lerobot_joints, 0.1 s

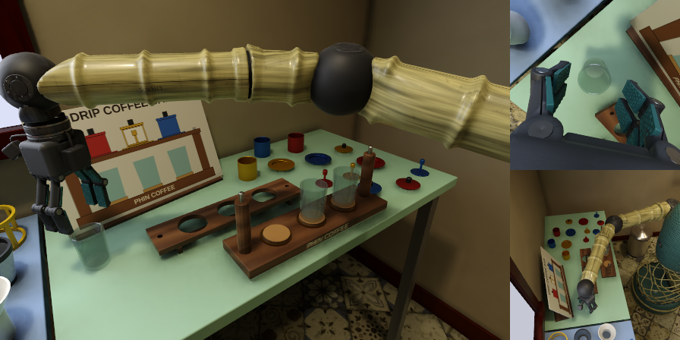R joints 102 -15 86 50 104 92 -151, 783 372 124, -2 0 -100, 60 -80 -1, 76. Torso joints 459. Camera 209 368 433, 74 -50 -45, -58 -82 -3
{"j1.pos": 101.6, "j2.pos": -15.4, "j3.pos": 85.8, "j4.pos": 49.9, "j5.pos": 104.0, "j6.pos": 92.2, "j7.pos": -151.4, "grip.pos": 68, "t1.pos": 459.1}

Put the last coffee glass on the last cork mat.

{"j1.pos": 101.4, "j2.pos": -15.3, "j3.pos": 85.6, "j4.pos": 50.2, "j5.pos": 103.6, "j6.pos": 91.6, "j7.pos": -151.1, "grip.pos": 68, "t1.pos": 459.1}
